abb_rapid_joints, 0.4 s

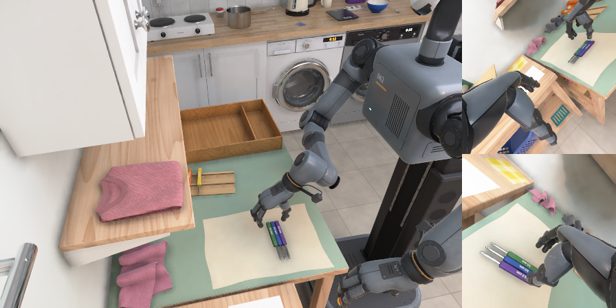R joints 32 9 -63 99 -3 -91 72, 487 98 886, 0 0 -100, 100 1 0, 59, tips 17 9 124, 27 84 125, 6 84 125, -13 40 67. L joints -1 145 -44 129 -130 -13 -115, 340 400 961, 0 -1 -100, -97 24 0, 96, tips 17 13 122, 29 -106 123, 6 -107 125, -18 -107 121. Torso joints 695. Base. Camera 681 720 1699, -9 -76 -64, -99 16 -5
T_ROB_R: MoveAbsJ [32.2,9.4,-63.5,99.5,-2.8,-91.3,72.3], vmax, fine, tool0;
T_ROB_R: g_MoveTo 58.8;
T_ROB_R: Set_thumb [16.6,9.1,123.8];
T_ROB_R: Set_index [27.0,84.4,124.8];
T_ROB_R: Set_middle [5.6,84.4,124.7];
T_ROB_R: Set_ring [-13.1,40.3,66.9];
T_ROB_L: MoveAbsJ [-1.1,145.0,-43.7,129.4,-130.2,-13.3,-114.6], vmax, fine, tool0;
T_ROB_L: g_MoveTo 96.0;
T_ROB_L: Set_thumb [16.9,12.6,122.0];
T_ROB_L: Set_index [29.1,-106.0,123.5];
T_ROB_L: Set_middle [5.6,-106.9,124.6];
T_ROB_L: Set_ring [-18.0,-107.0,121.0];
Set_torso [695.2];
Set_base [0.0,0.0,0.0];

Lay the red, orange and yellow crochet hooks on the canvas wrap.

T_ROB_R: MoveAbsJ [33.1,17.0,-58.9,101.9,2.2,-88.5,70.0], vmax, fine, tool0;
T_ROB_R: g_MoveTo 68.8;
T_ROB_R: Set_thumb [16.6,3.8,123.8];
T_ROB_R: Set_index [27.1,89.5,124.8];
T_ROB_R: Set_middle [5.6,89.5,124.7];
T_ROB_R: Set_ring [-13.3,39.7,66.3];
T_ROB_L: MoveAbsJ [-1.1,144.8,-43.8,129.3,-130.2,-13.2,-114.7], vmax, fine, tool0;
